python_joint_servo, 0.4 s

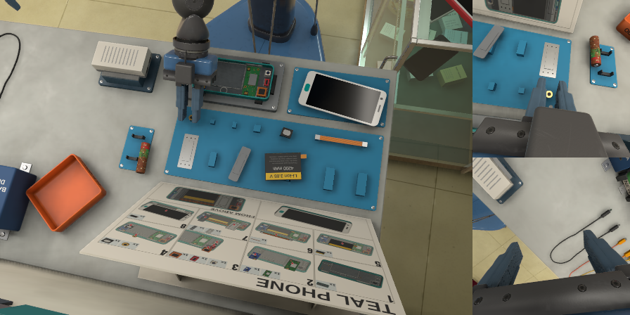R joints 9 14 101 4 -111 97, 521 -272 1046, 8 5 -100, 97 -25 7, 94. L joints -33 -4 79 -45 -48 69, 497 83 876, 72 16 -68, 22 -97 0, 19. Torso joints 845. Base. Camera 698 357 1620, -20 -19 -96, -41 91 -9
right.servo_j([0.158, 0.246, 1.766, 0.068, -1.936, 1.689])
right.gripper.move(0.094)
left.servo_j([-0.582, -0.076, 1.387, -0.794, -0.839, 1.213])
left.gripper.move(0.019)
torso.move(0.845)
base.move(0.000, 0.000, 0.000)

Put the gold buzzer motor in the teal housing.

left.servo_j([-0.581, -0.072, 1.371, -0.801, -0.831, 1.224])
left.gripper.move(0.012)
